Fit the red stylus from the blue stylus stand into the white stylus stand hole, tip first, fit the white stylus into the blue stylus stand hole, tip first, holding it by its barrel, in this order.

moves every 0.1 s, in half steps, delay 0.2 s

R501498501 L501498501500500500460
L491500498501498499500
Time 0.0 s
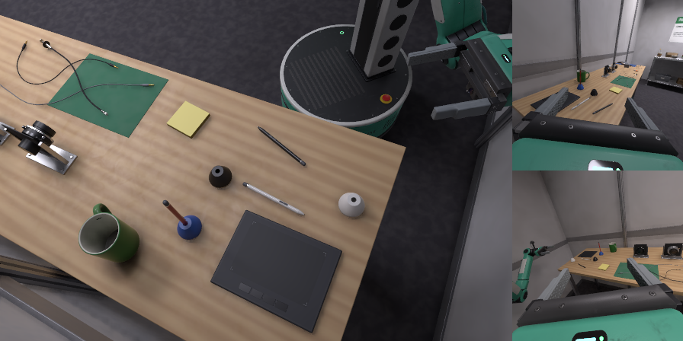C564 R432588486506507400400504494110e465657584 L554614338401507490491512599110e614671412

L474506493501496496500
L453510487504494493500
L432516480506492490500
L416520474506488487500
L408522471508486485500e481494467
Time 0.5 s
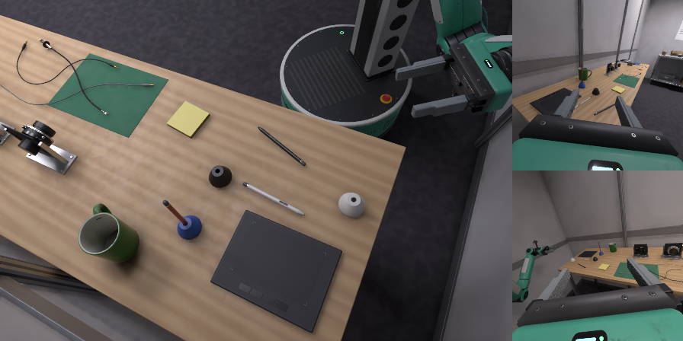C564 R432588486506507400400504494110e465657584 L546616335401512487488510599070e613671411

R502498504 L405524471510484482500e481490459
L406524470510484480500e480484450
L406526470512482478500
L406526470512480478500
L406526470513480477500
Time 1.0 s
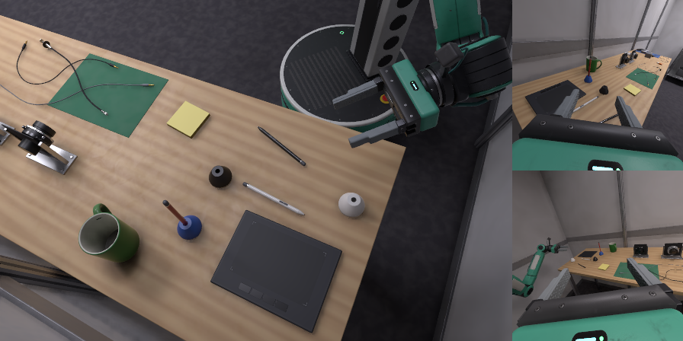C564 R432588486506507400400504494110e465657584 L520622326407528477477504597070e609669401

L409524470513480477500e433480437
L409524470512480478500e388500454
L408524471512480478500e357508471
L406524473513480477500e343506483
L406522473512480478500e340498496
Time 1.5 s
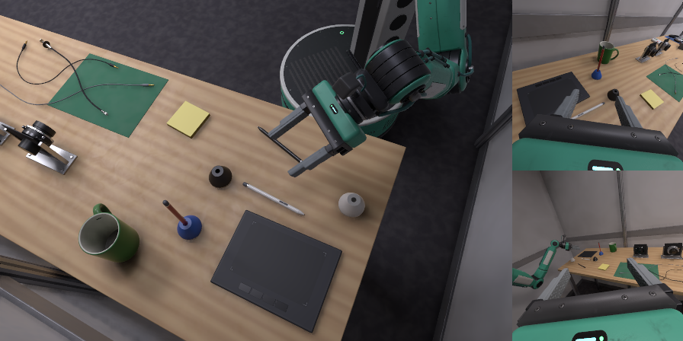C564 R432588486506507400400504494110e465657584 L495630317421550465460500592070e593664385

L406522473510482480500e336490509
L407522476509484481500e338482519
L410520478509486484500e353474524
L417518479508488485500e371466524
L434514484505490488500e398466524
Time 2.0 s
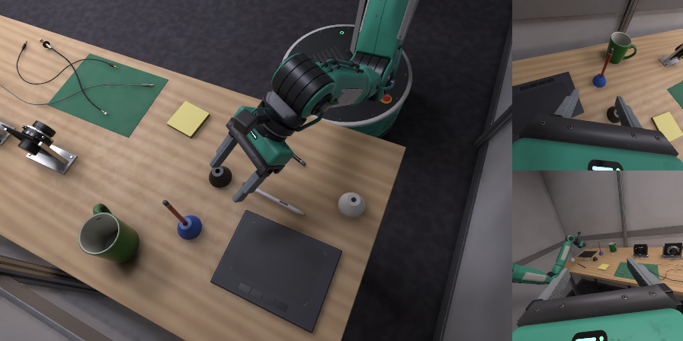C564 R432588486506507400400504494110e465657585 L469637309438567460445499584070e551663384

L453510490504492493500e423472523
L476504494503496494500e451480516
Le478492507
hold
hold
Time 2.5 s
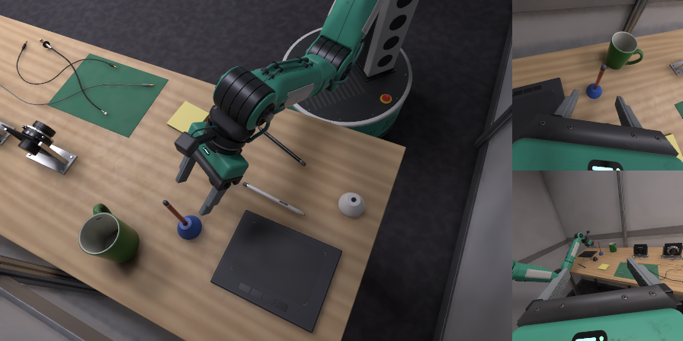C564 R432588486506507400400504494110e465657585 L456640305446574459440500580070e527655390

L500496503
hold
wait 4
L504496501
hold
hold
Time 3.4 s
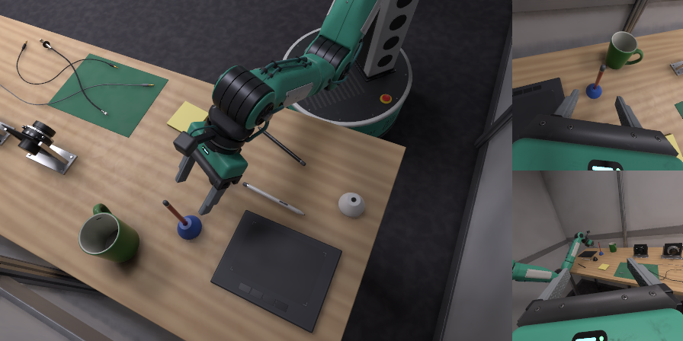C564 R432588486506507400400504494110e465657585 L456640305446574459440500580070e526655390

L500498500
L491500489e480488504
L477504477e461476508
L466512469e447468512
L459516468500500500465e455466505
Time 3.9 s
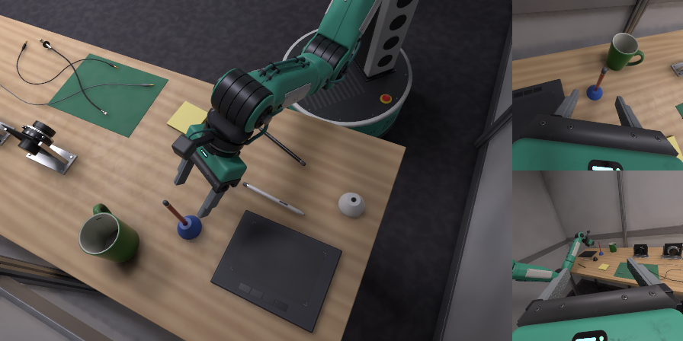C564 R432588486506507400400504494110e465657585 L454641302446574459440500580070e522653391

L462514474e471470496
L475508480
L490502491
hold
hold
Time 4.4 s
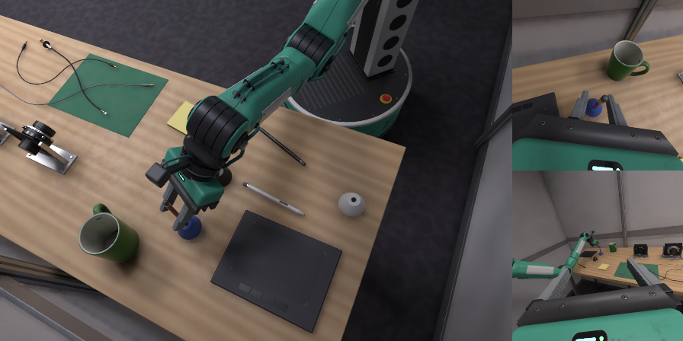C564 R432588486506507400400504494110e465657585 L446645295446574460440500580035e515646390

L501498501499500501465
L501498501
hold
hold
hold
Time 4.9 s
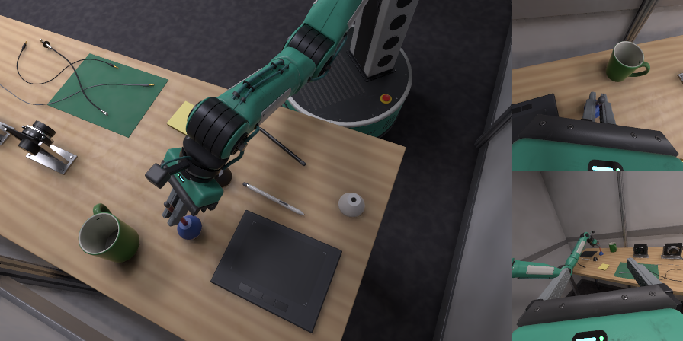C564 R432588486506507400400504494110e465657585 L446645295446574459440500580008e515647390

hold
L501480501
L501462501
L503448503
L507446504
L529446507
L555452514e491496508
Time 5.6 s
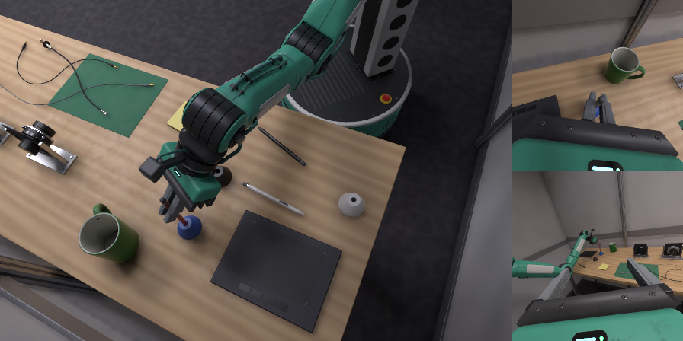C564 R432588486506507400400504494110e465657585 L446638295446574459440500580008e513644389

L581472521e501516517
L595492526
L601504525
L602506524
L601504525e540536503
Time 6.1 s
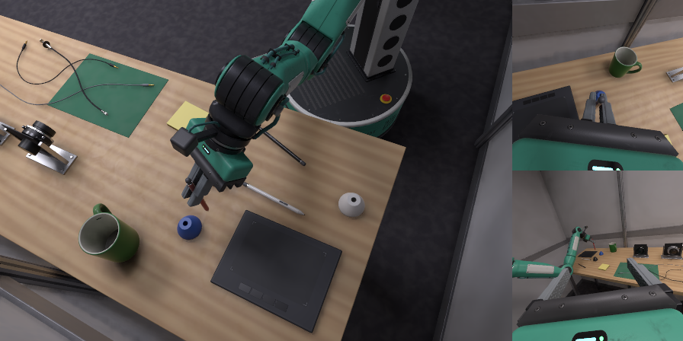C564 R432588486506507400400504494110e465657585 L465629300446573459439500580008e516649392

L602504527
L603504525
L602504524
L603504525e541526499
L602504527501502499500e544524496
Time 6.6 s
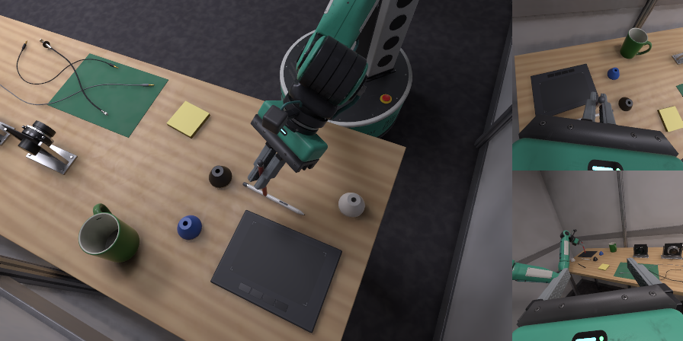C564 R432588486506507400400504494110e465657585 L489630306446573459439500580008e525657394

L595502523e539520495
L583502521e563524489
L563502516e583528485
L543500512e574520486
L522500506e542510492
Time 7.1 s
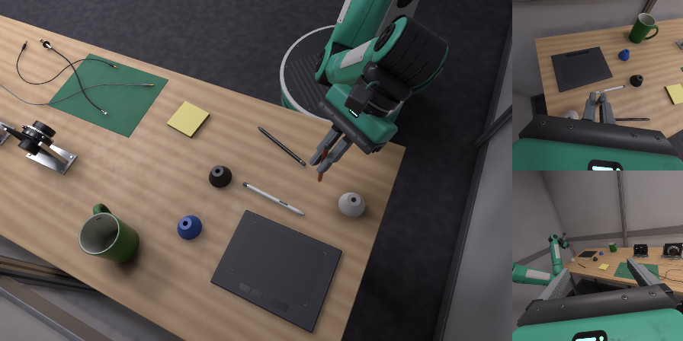C564 R432588486506507400400504494110e465657585 L515632313446574459440500580008e537664393

hold
hold
hold
hold
L514500491
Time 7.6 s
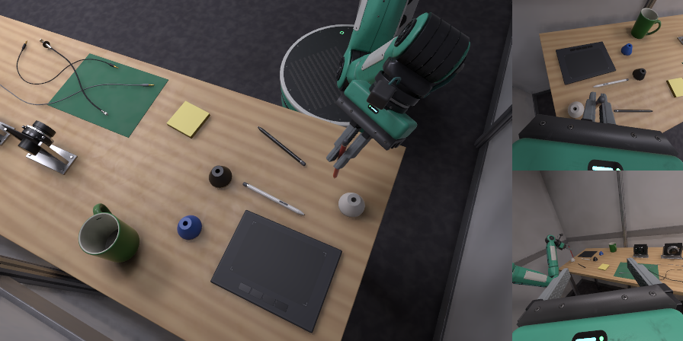C564 R432588486506507400400504494110e465657585 L520632314446574460440500580008e548666391

L524502479
L535504467
L537506461
L531510469
L520512483
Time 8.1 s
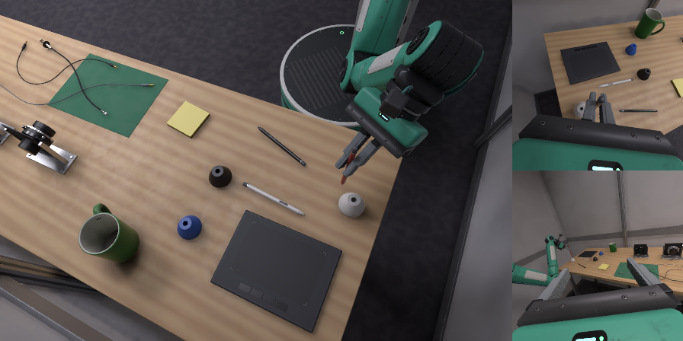C564 R432588486506507400400504494110e465657585 L525633310446574460440500580008e550665389

L511512494500498500500
L504510498
L501512501
L500516503e508510509
L500520503
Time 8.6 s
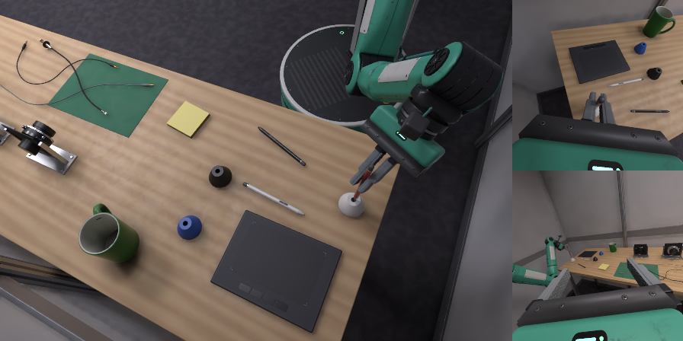C564 R432588486506507400400504494110e465657585 L529637304446574460440500580008e552665388

L500524503
L501522501
L503520503
L503516503
L501512501
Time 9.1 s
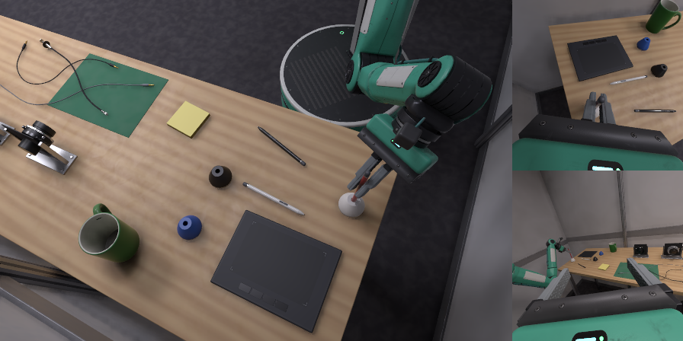C564 R432588486506507400400504494110e465657584 L529643304446574460440500580008e553668391

hold
L501504501
hold
hold
L501504501501500499540
L501504501501500499540
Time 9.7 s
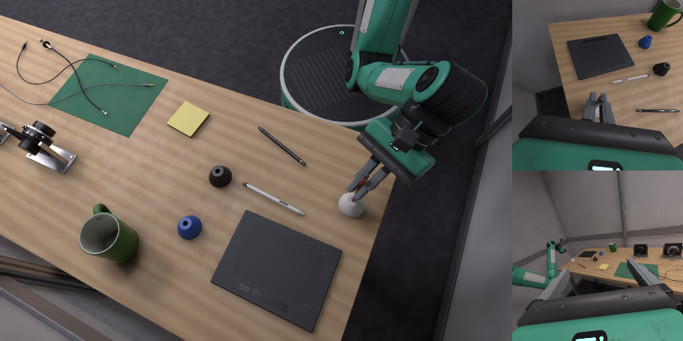C564 R432588486506507400400504494110e465657585 L529645305446574459440500580008e553669393

L501504501501500499540
hold
hold
hold
hold
hold
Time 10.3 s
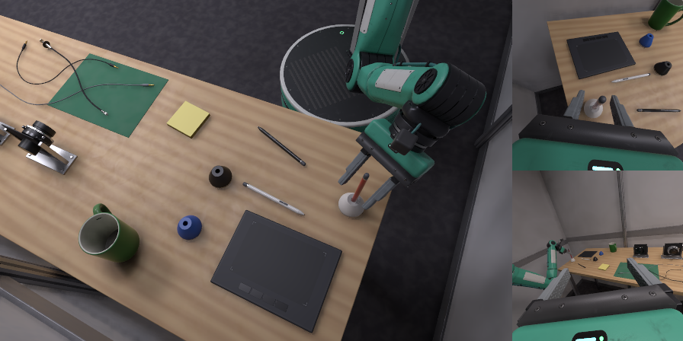C564 R432588486506507400400504494110e465657584 L529646305447574460440500580049e554670393

L515490513499500501500
L531484525499502501500
L542486537500510492500
L542488543500518479500e577506489
L525492550500520473500e632502481
L503496556501522472500e646492480
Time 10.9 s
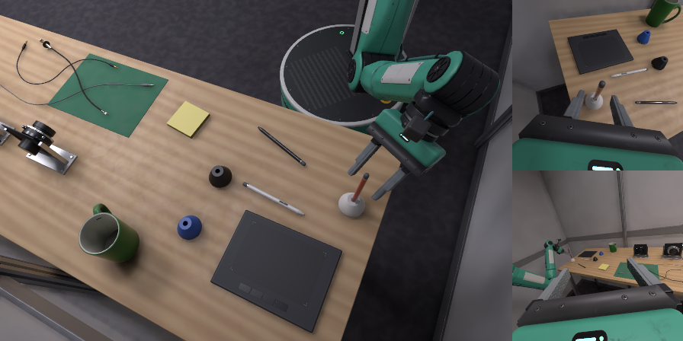C564 R432588486506507400400504494110e465657585 L536644310448576462444503583049e562671393

L482500556503522470500e624476472
L467502549503522470500e596462462
L458506541501524472500e572452452
L455508532501524472500e551444446
L452508521504524471500e528438439
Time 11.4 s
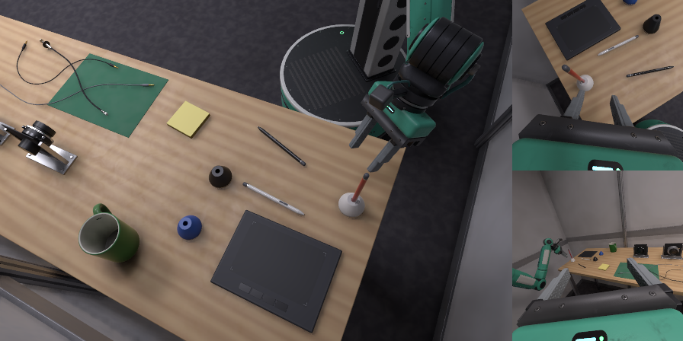C564 R432588486506507400400504494110e465657584 L532644324465589472464515592049e593664384

L448508513503524470500e510434434
L448510504501524472500e493434435
L448512499501526472500e485430436
L449510492501526472500e485412430
L451510486501524472500e482396427
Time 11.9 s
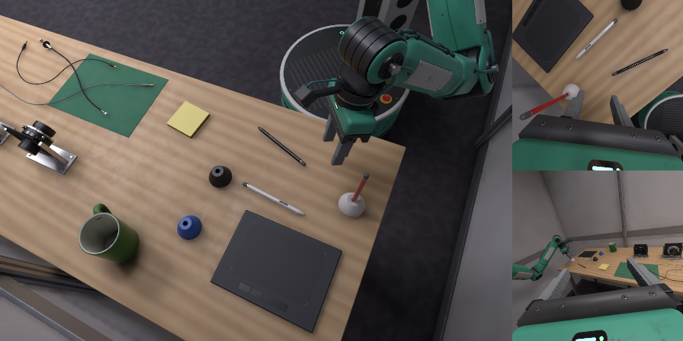C564 R432588486506507400400504494110e465657584 L520647327484596479488520597049e596650371

L454510483501524472500e471394434
L455510481501522472500e449414449
L454510480501522472500e427448467
L454510480501524472500e418472481
L454508480501524472500e416478486
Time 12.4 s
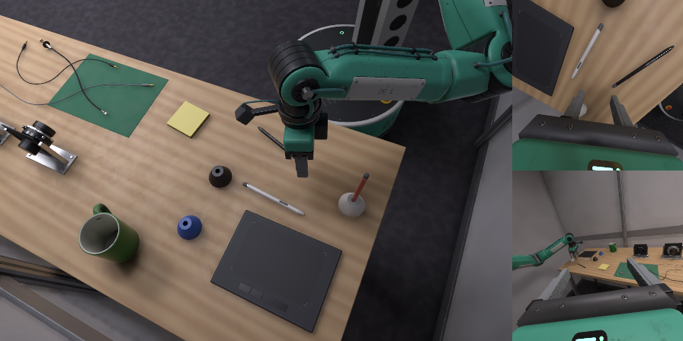C564 R432588486506507400400504494110e465657585 L507651323508598481516517597049e589625354

L452508481500522473500e413482492
L452508481500522473500e415478496
L452508481500524473500e416470498
L461504484500522476500e426466499
L471502487499520477500e438470501
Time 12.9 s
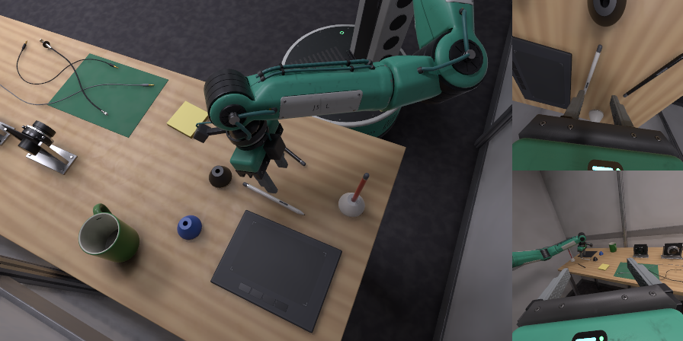C564 R432588486506507400400504494110e465657585 L494655317531593479540508591049e566618350

L485498492499512486500e460482502
Le485496502
hold
hold
hold
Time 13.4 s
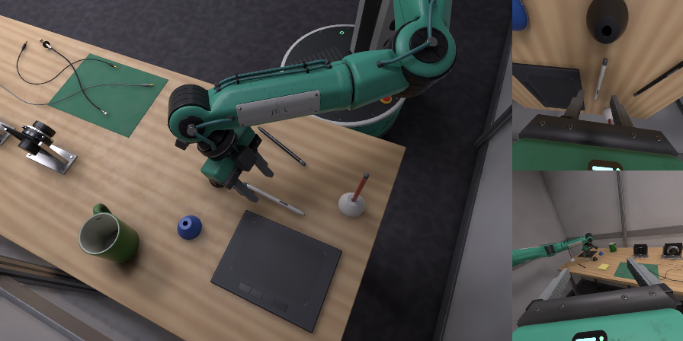C564 R432588486506507400400504494110e465657585 L487656314543587474552499585049e554612350

hold
hold
hold
L500496503
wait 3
L502508504500500500483
L502520507
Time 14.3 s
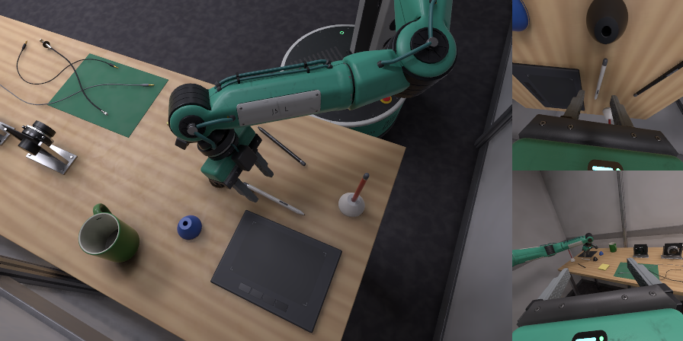C564 R432588486506507400400504494110e465657585 L487656314543587474552500585049e554612350

L500532506
L502536504497498500500
L502530504
L502520504500500500500
L502512504
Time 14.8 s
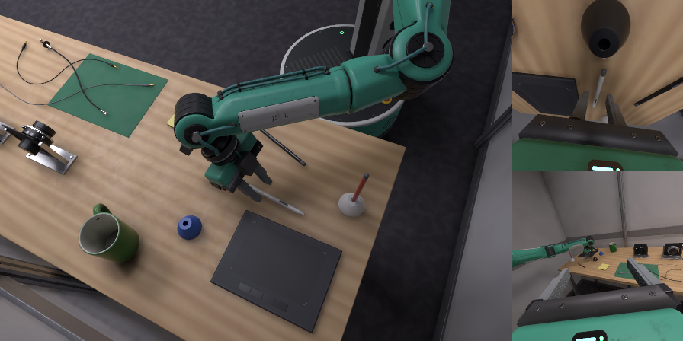C564 R432588486506507400400504494110e465657585 L487663315543586474552500586032e554615351

L501508501
L501502501
hold
L501496501500500500468
hold
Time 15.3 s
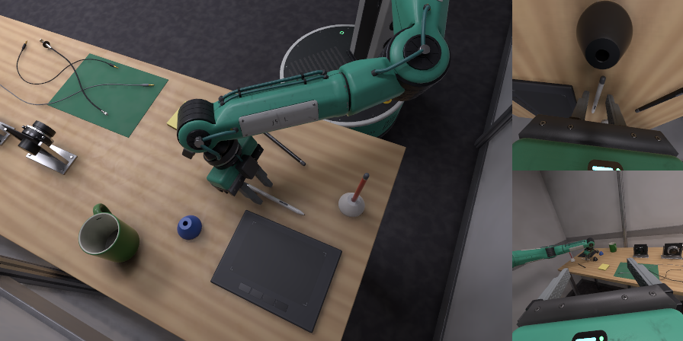C564 R432588486506507400400504494110e465657585 L487667315543587474552500586032e554616351

hold
hold
hold
hold
L500478503
L497458503500498503500
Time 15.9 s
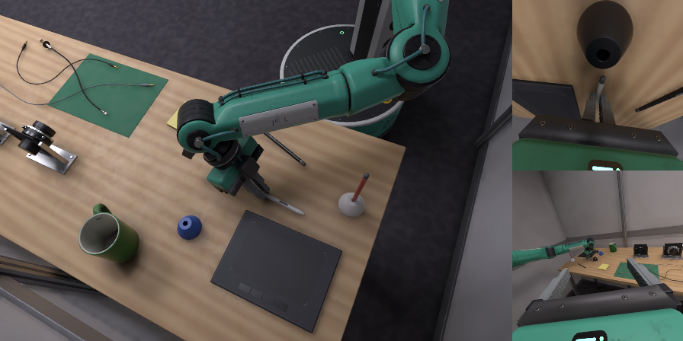C564 R432588486506507400400504494110e465657585 L487666315543587474552500586007e554616351

L489442503502494515500e504478493
L480434504503490527500e511476491
L476438503503488532500e512482492
L475454501505486534500
L475470501506486535500
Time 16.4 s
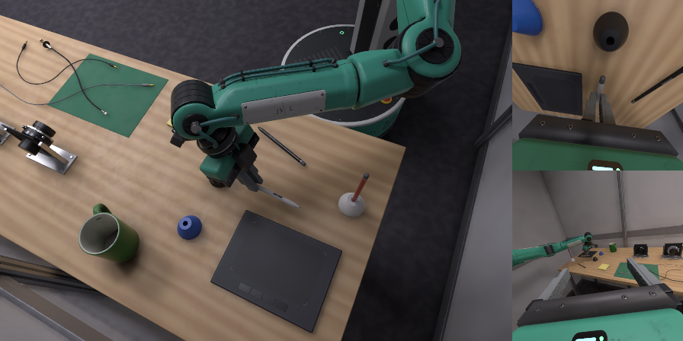C564 R432588486506507400400504494110e465657585 L484654315532592477547505588007e556612350

L479478503506486535500
L479478503506486535500
L479478503506486535500
L477480501506486535500
L475480501505486537500
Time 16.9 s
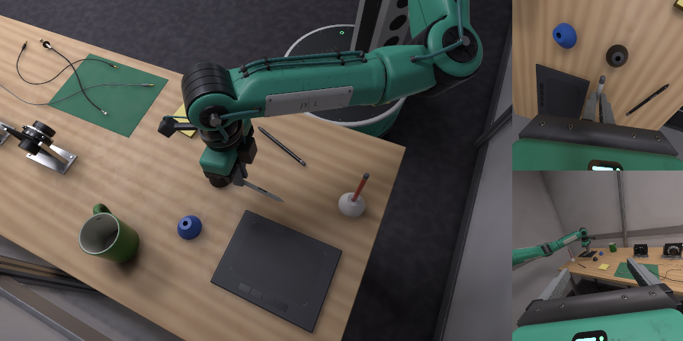C564 R432588486506507400400504494110e465657585 L477647315503599485532513594007e562611348

L475480501503486535500
L476480500505486537500
L475480501505488537500e531500498
L476480500506488535500e531496498
L473480500506486535500
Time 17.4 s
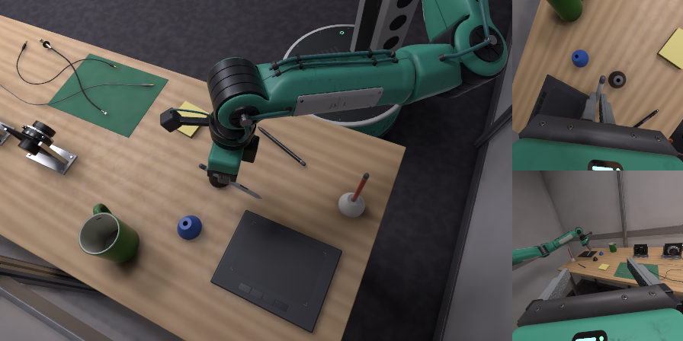C564 R432588486506507400400504494110e465657585 L469641314468594488512517598007e573611348

L473480500505486537500
L473480500505486537500
L474480499506486535500
L473482497506486535500
L473482497503486535500
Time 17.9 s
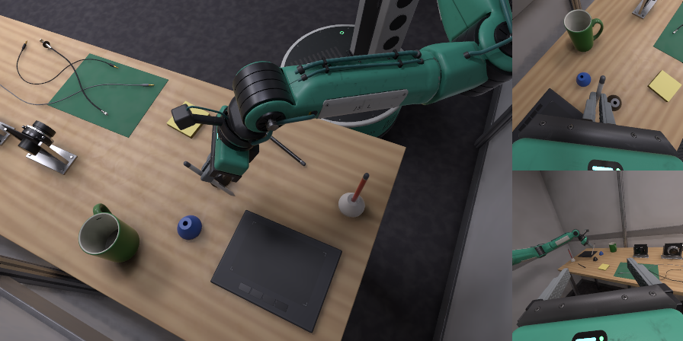C564 R432588486506507400400504494110e465657585 L462637314443581487496513599007e580611348

L473482500503488532500e508538512
L475482501503488532500e486588528
L476486500506488532500e469620544
L479488497505486531500e463614550
L487490496503490521500e472572537
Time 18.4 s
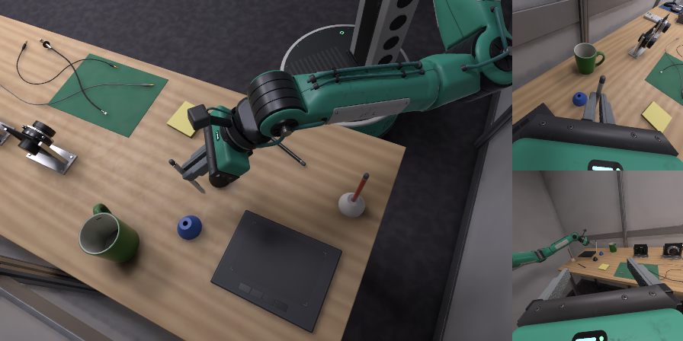C564 R432588486506507400400504494110e465657585 L454633313422560483482505598007e583621351

hold
hold
L502498504500500500500
hold
hold
L496496486e478514507
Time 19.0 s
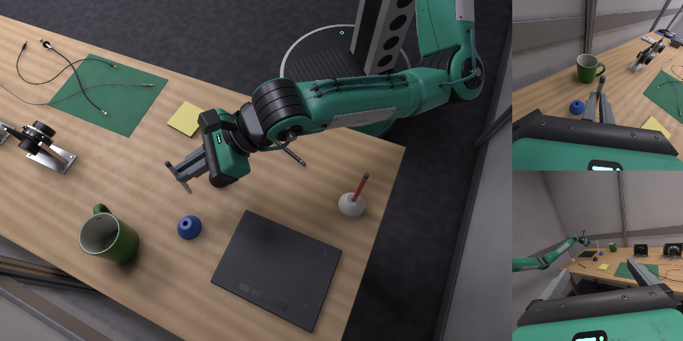C564 R432588486506507400400504494110e465657585 L452631312416550479476500597007e578636358

L493498469e458520511
L486500455e455508505
L487500448
L490502457
R503498503 L494508473
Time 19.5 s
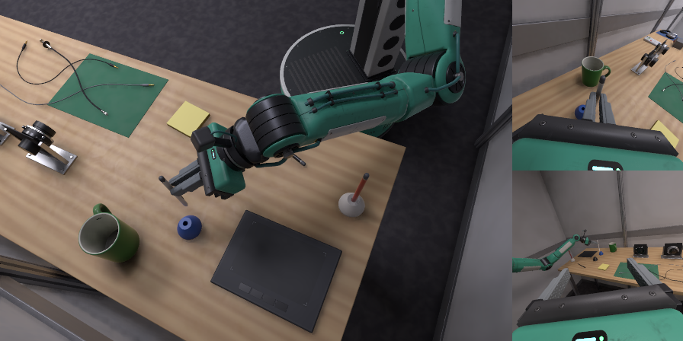C564 R432588486506507400400504494110e465657585 L450632304416550480476500597007e572639359

L498510490
L501510499
L501512501
L501516501
L501520501
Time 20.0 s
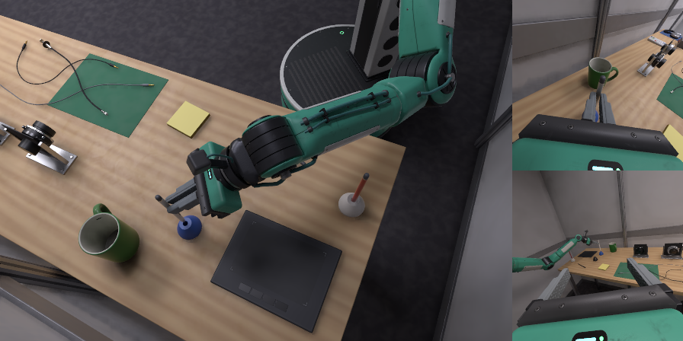C564 R432588486506507400400504494110e465657585 L448635299416550479476500597007e568638359

L503522503
L502522504
L502520504
L500516503
L500510503
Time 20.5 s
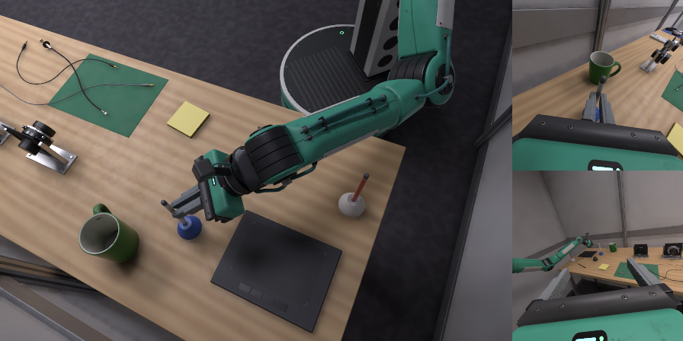C564 R432588486506507400400504494110e465657585 L449641298416550479476500597008e568640361

L502506504500500500500
hold
hold
L500506503501500499540
L500506503501500499540
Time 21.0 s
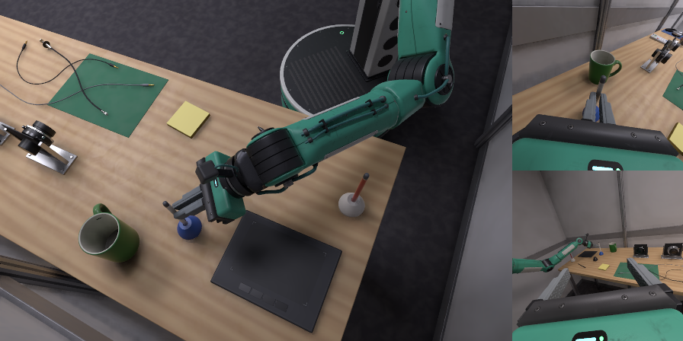C564 R432588486506507400400504494110e465657585 L449643298416549479476500597008e568642362

L500506503500500497540
L501496501499500499529
hold
hold
L504496504
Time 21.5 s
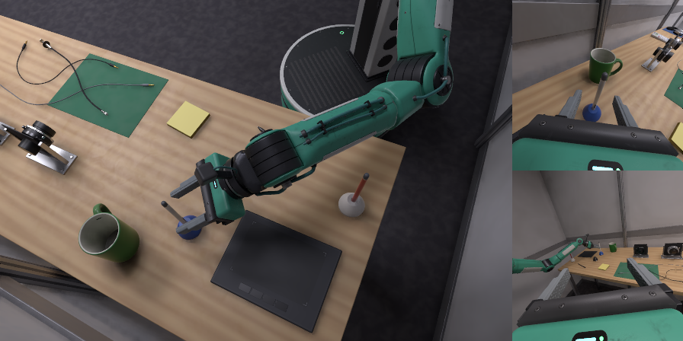C564 R432588486506507400400504494110e465657585 L448644298416550479475500597060e568642362

L516486506
L532472510
L552454514
L565446518e562480488
L570442517e566476489
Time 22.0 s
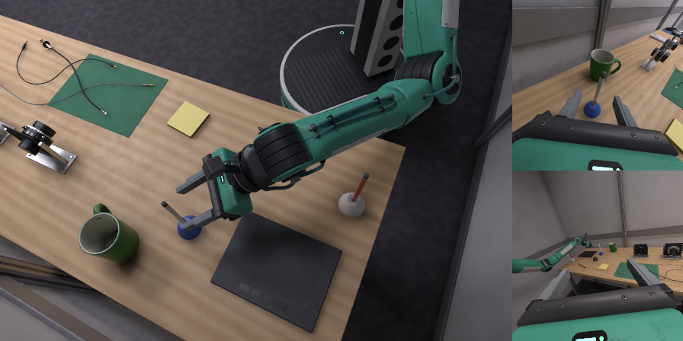C564 R432588486506507400400504494110e465657585 L453640300416550479475500597060e572641361

L565444518
L549456514
L533472511
L516484506
L506494503
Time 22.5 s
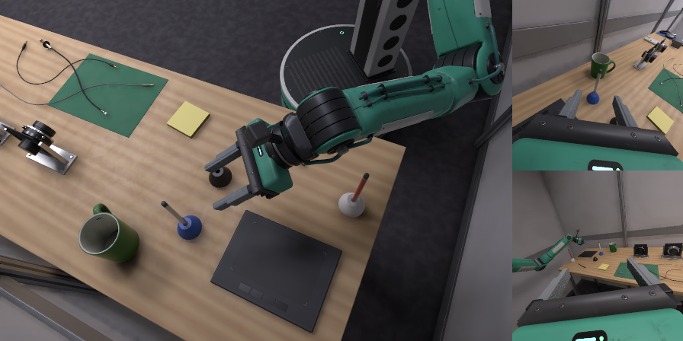C564 R432588486506507400400504494110e465657585 L469627304416550478475500597060e588637360

hold
hold
hold
hold
hold
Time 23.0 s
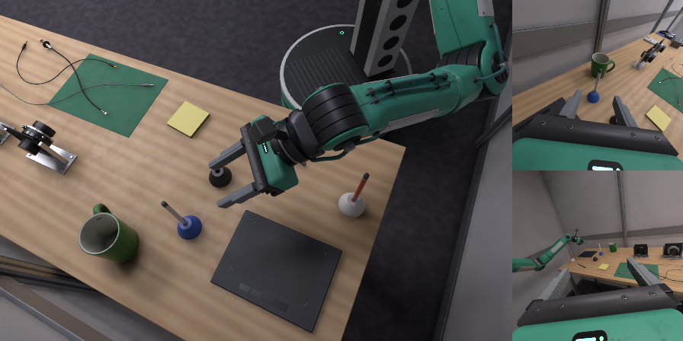C564 R432588486506507400400504494110e465657585 L470626304416550479475500597060e590636360

hold
hold
hold
hold
hold
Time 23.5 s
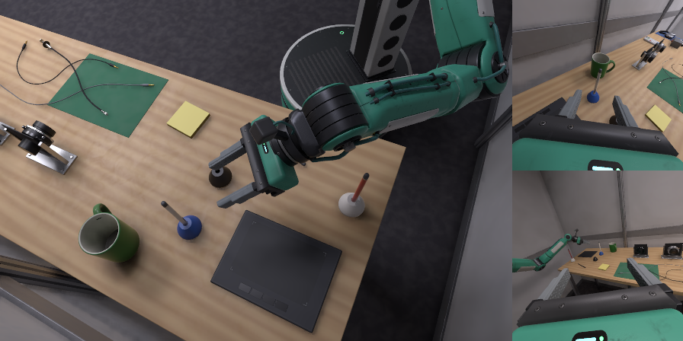C564 R432588486506507400400504494110e465657585 L470626304416550479475500597060e590636360

done
